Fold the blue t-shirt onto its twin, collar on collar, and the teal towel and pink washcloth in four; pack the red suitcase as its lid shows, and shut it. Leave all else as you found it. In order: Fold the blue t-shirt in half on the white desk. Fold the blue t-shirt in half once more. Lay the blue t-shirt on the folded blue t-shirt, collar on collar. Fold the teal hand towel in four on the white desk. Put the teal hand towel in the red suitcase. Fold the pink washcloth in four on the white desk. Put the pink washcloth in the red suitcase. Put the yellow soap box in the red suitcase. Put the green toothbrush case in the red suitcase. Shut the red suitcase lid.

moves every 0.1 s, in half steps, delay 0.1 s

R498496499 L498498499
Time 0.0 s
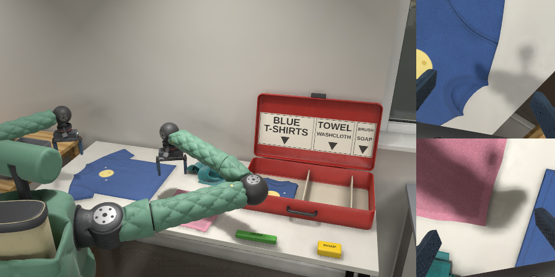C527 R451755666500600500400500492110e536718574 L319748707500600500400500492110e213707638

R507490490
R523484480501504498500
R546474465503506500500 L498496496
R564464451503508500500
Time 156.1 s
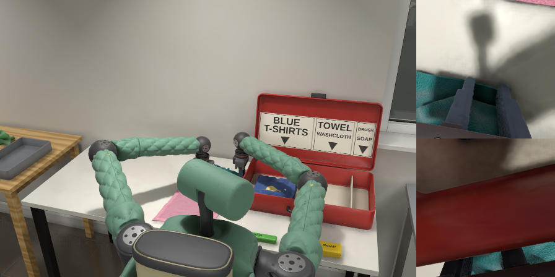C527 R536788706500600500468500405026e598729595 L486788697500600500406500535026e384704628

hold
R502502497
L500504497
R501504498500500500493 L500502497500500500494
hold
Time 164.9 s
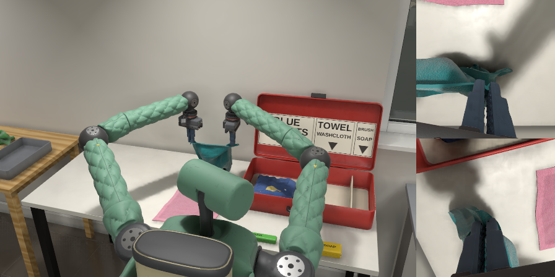C527 R523729693499600500468500405004e597699592 L472729706500600500415500553005e379684620

R494464488 L489464502500504503500
R499480492 L494480501
R502490494
hold
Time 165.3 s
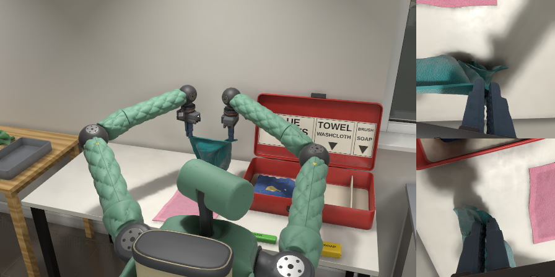C527 R522725692499600500468500405004e597697592 L471725706499600500416499555005e379683620

hold
hold
hold
hold
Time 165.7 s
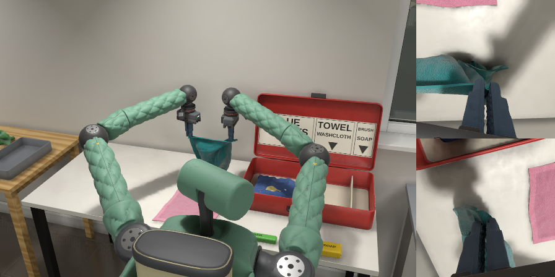C527 R522724692499600500468500405004e597697592 L471725706499600500416499555005e379683619

hold
L500498497
hold
hold
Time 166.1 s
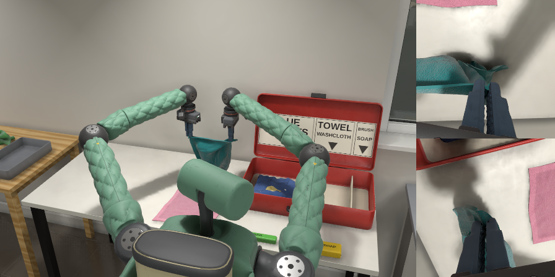C527 R522724692499600500468500405004e597697592 L471725706499600500416499555005e379683619

hold
hold
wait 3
R502484494 L499482494500502500500
R502468491 L499466492e513490502
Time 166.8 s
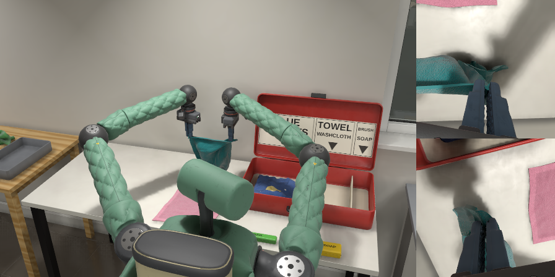C527 R522724692499600500468500405004e597696592 L471725706499600500416499555005e379683619

R498448486500500497500 L497446488500504500500
R499436482e476472499 L498432486502506501500
R497428480e474468498 L496428485503508500500
R499428482e475468496 L498428483501506498500
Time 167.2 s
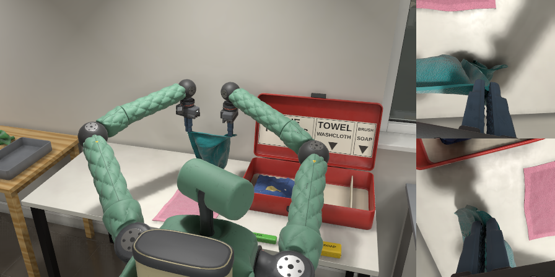C527 R521714689500600500468500405004e595689591 L470714704499600500418500558005e379677617

R497430480e469450494 L496428485500506500500
R497430480e471444488 L498428483500506500500
R497428478501500498500e472454491 L497426480502506501500
R495428476e473454490 L496428479503504500500
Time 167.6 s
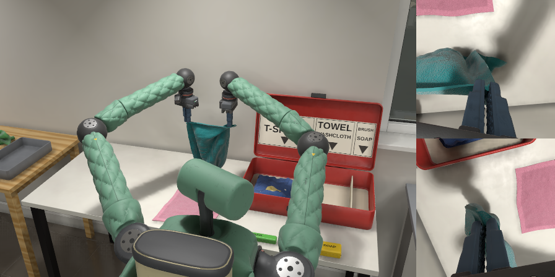C527 R520700686500600500468500405004e593678587 L470700701501600500421500561005e380673615

R494428475504500498500e475446484 L496428479506502499500
R494428475507500498500e476450485 L494430478506500499500
R495432474507500498500 L494430475506500499500
R495430474506500499500 L495430474506500499500
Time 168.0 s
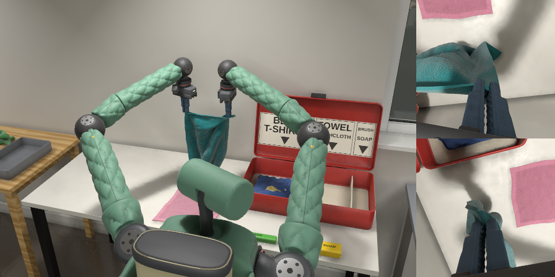C527 R518686682502600503468503405004e591666583 L468686697501600503422499562005e379667612

R495434474506500499500 L494432475506500499500
R495434474505498496500e476472492 L495434476506500499500e508482493
R495444476505498496500e475464486 L496444479506500499500e509482494
R496456482504500498500e476462485 L496458482e510492497
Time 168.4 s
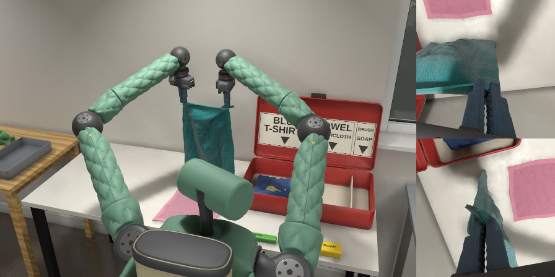C527 R516673677503600507469507405004e590659579 L467673693502600507422497562005e378663609

R500476490e480480493 L498476489e512500504
Le513504510
R504500498
hold
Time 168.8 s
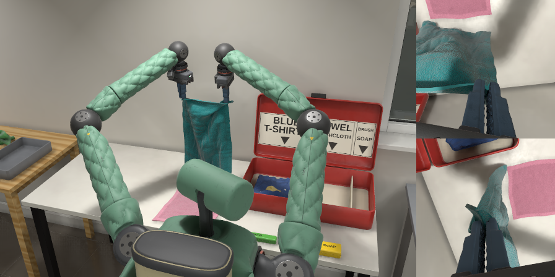C527 R516669676503600508468508406004e589655576 L466669691503600508422497562005e378662609

hold
hold
hold
hold
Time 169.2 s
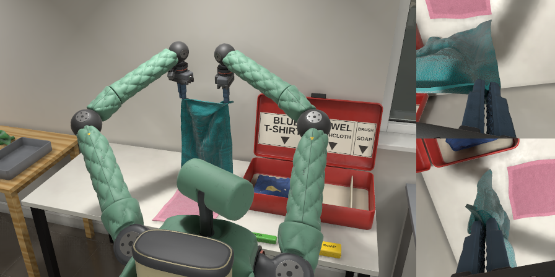C527 R516669675503600508468508406004e589655576 L467669691503600508422497562005e378662608

hold
hold
hold
hold
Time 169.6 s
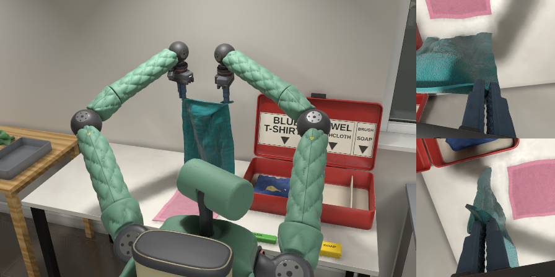C527 R516669676503600508468508406004e589655576 L467669692503600508422497562005e378662609

hold
hold
hold
hold
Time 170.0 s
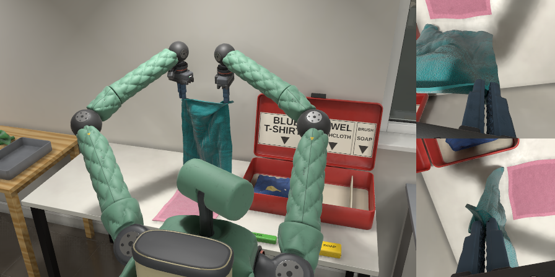C527 R516669675503600508468508406004e589655576 L467669691503600508422497562005e378662609

hold
hold
hold
hold
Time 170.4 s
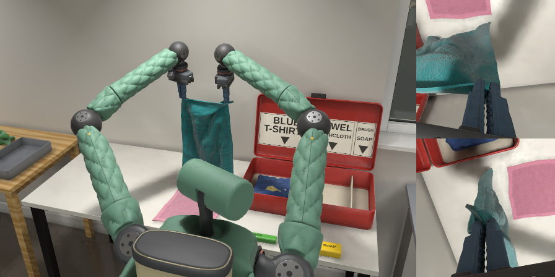C527 R516669675503600508468508406004e589655576 L467669692503600508422497562005e378662609

hold
hold
hold
hold
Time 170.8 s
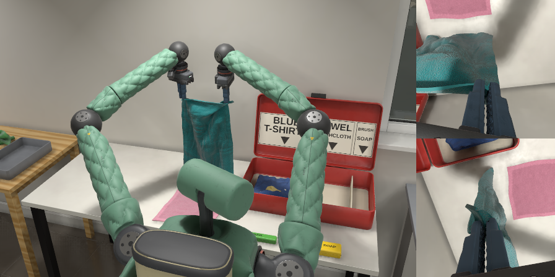C527 R516669675503600508468508406004e589655576 L467669692503600508422497562005e378662609

hold
hold
hold
hold
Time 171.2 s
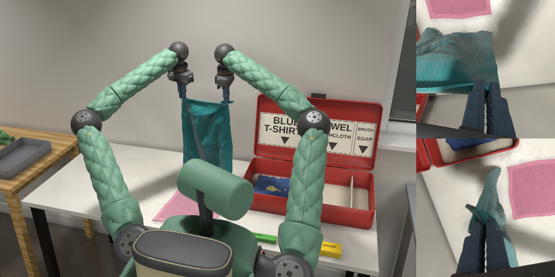C527 R516669675503600508468508406004e589655576 L467669692503600508422497562005e378662609

hold
hold
hold
hold
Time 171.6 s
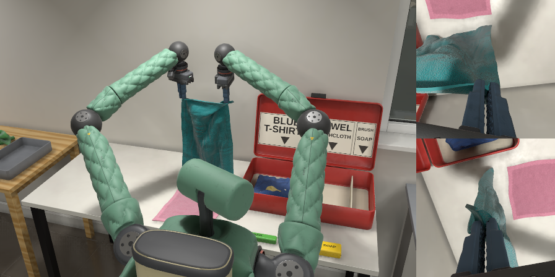C527 R516669675503600508468508406004e589655576 L467669692503600508422497562005e378662609

hold
hold
hold
hold
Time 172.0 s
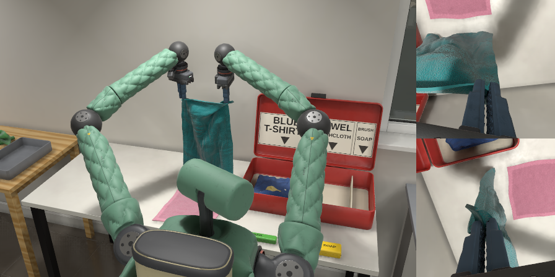C527 R516669675503600508468508406004e589655576 L467669692503600508422497562005e378662609

hold
hold
hold
hold
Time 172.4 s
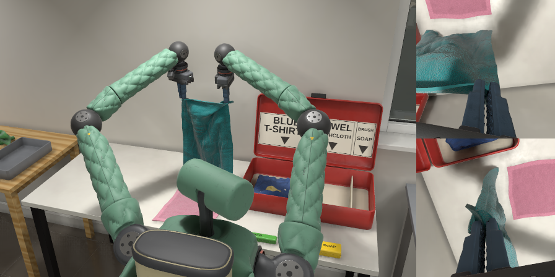C527 R516669675503600508468508406004e589655576 L467669692503600508422497562005e378662609

hold
hold
hold
hold
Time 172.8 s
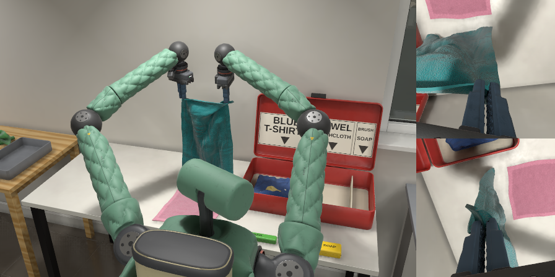C527 R516669675503600508468508406004e589655576 L467669692503600508422497562005e378662609

hold
hold
hold
hold
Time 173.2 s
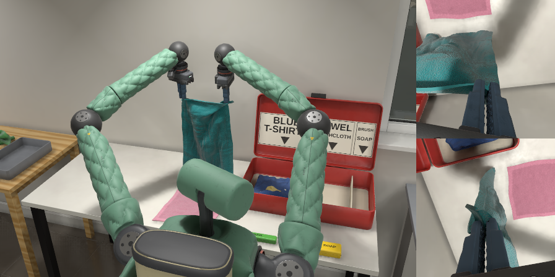C527 R516669675503600508468508406004e589655576 L467669692503600508422497562005e378662609

hold
hold
hold
hold
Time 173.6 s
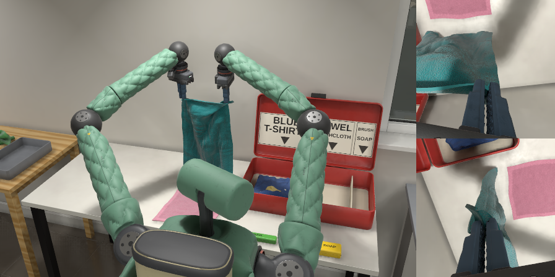C527 R516669675503600508468508406004e589655576 L467669692503600508422497562005e378662609

hold
hold
hold
hold
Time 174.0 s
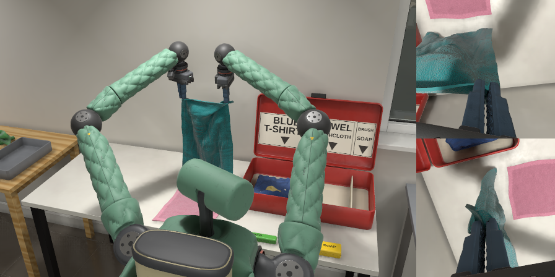C527 R516669675503600508468508406004e589655576 L467669692503600508422497562005e378662609

hold
hold
hold
hold
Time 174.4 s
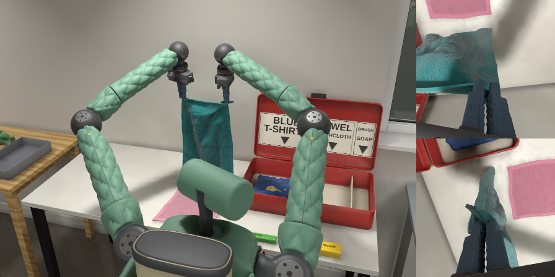C527 R516669675503600508468508406004e589655576 L467669692503600508422497562005e378662609

hold
hold
hold
hold
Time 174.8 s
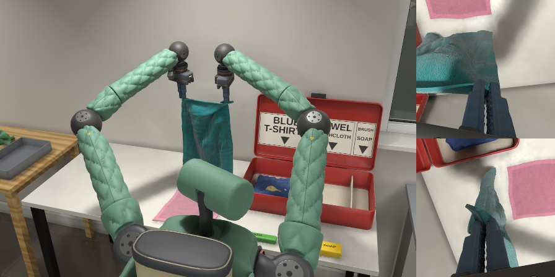C527 R516669675503600508468508406004e589655576 L467669692503600508422497562005e378662609

hold
hold
hold
hold
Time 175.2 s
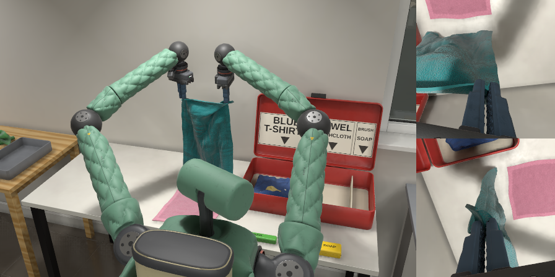C527 R516669675503600508468508406004e589655576 L467669692503600508422497562005e378662609

hold
hold
hold
hold
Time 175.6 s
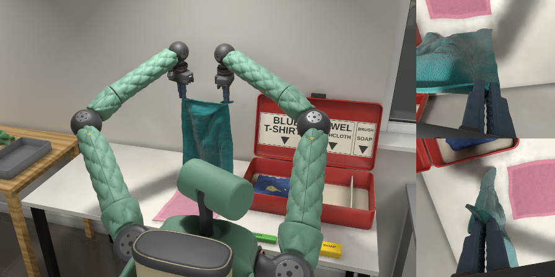C527 R516669675503600508468508406004e589655576 L467669692503600508422497562005e378662609

hold
hold
hold
hold
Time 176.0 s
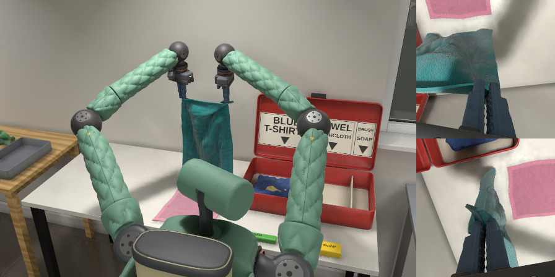C527 R516669675503600508468508406004e589655576 L467669692503600508422497562005e378662609

hold
hold
hold
hold
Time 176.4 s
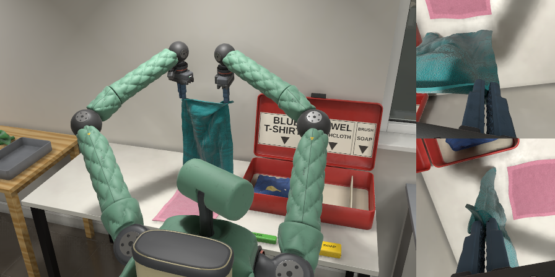C527 R516669675503600508468508406004e589655576 L467669692503600508422497562005e378662609

hold
R500490490 L497488490
R497482480 L496482482
R492474467499500502500 L493474470500500500500e498496496
R490472457 L490470460e494484485
